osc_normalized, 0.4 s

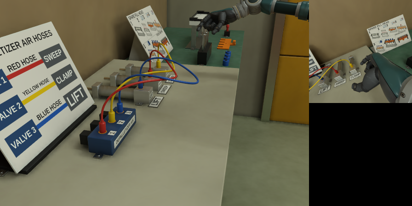R 456 -524 1054, 45 67 -59, 83 -55 1, 45, tips 15 5 124, 15 88 126, 6 43 74, -10 40 66, -21 39 60. Base. Camera 292 835 1332, 25 -88 -41, -96 -27 -1

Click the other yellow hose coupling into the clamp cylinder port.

[-0.204, -0.042, 0.176, 0.000, 0.000, 0.000, 0.06, 0.000, 0.000, 0.000, 0.000, 0.000, 0.000, 0.000, 0.000, 0.000, 0.000, 0.000, 0.000, 0.000, 0.000, 0.000, 0.000, 0.000, 0.000]
